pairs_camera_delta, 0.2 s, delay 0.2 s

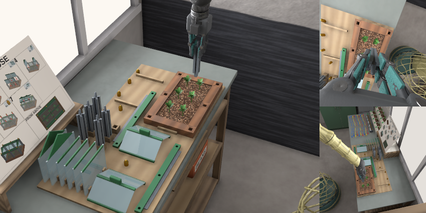R 143 -215 1704, 0 76 65, 90 28 -33, 21. Camera 1188, -1 -76 -65

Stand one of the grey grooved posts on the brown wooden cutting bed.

position x=+79 y=-14 z=+54 rotation rx=+0.3 ry=+0.3 rz=-0.2 grip=-21
